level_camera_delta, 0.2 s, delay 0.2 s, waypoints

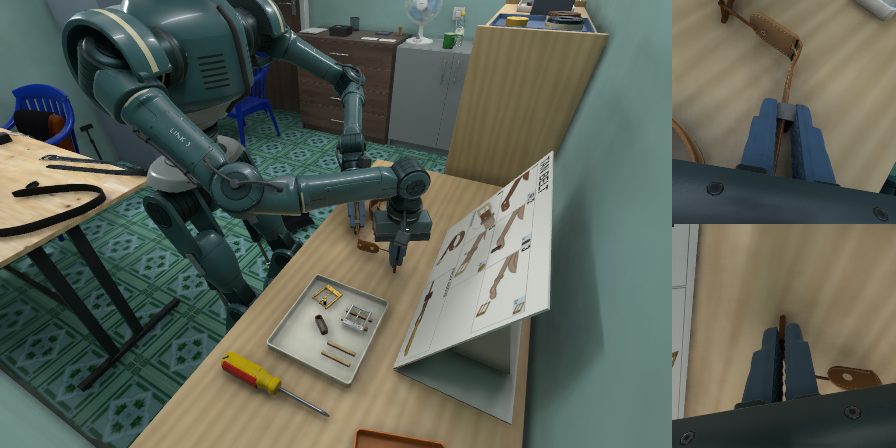R 130 527 528, -1 100 0, -100 -1 -4, 5. L 51 533 665, 4 66 -75, -100 0 -6, 13. Base. Camera 568, 0 63 78, 100 1 0

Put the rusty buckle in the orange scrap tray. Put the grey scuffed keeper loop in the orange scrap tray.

R500496499500499501495 L500501500500501500488 B500500500
